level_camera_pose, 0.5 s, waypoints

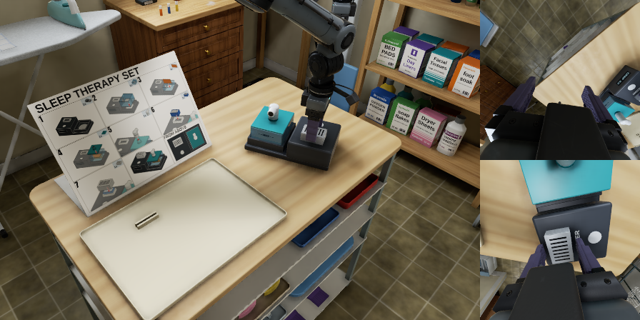R 218 638 878, 0 100 0, 38 0 93, 62. L 325 516 1234, 0 100 0, -15 0 -99, 94. Base. Camera 742, 1 65 76, 100 -1 0
R555659470500600500538500593062 L581629559500600500485500401094 B500500500

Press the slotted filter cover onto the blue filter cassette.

R555642470500600500537500593062 L581629558
